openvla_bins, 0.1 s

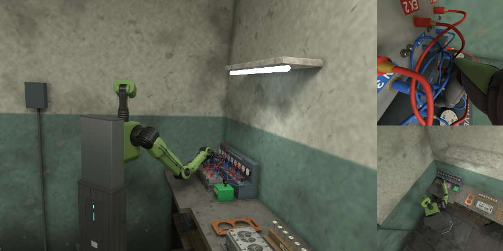R 266 291 1892, 83 55 12, -4 -15 99, 14, tips 17 26 106, 17 68 108, 7 44 74, -10 40 66. Base. Camera 1513, 5 -99 -16

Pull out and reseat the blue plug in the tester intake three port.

132 128 128 129 129 130 39 128 128 128 128 128 128 128 128 128 128 128 128 128 128 128
